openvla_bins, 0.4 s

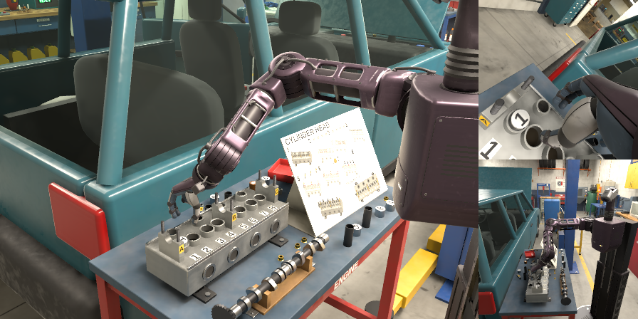R -129 135 1118, -3 91 41, -84 -24 49, 42, tips 13 12 104, 20 67 105, 6 67 106, -8 33 56, -18 33 50. Base. Camera 1559, 2 -91 -41

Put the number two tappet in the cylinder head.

128 128 129 128 128 128 136 128 128 128 128 128 128 128 128 128 128 128 128 128 128 128 131 79 129
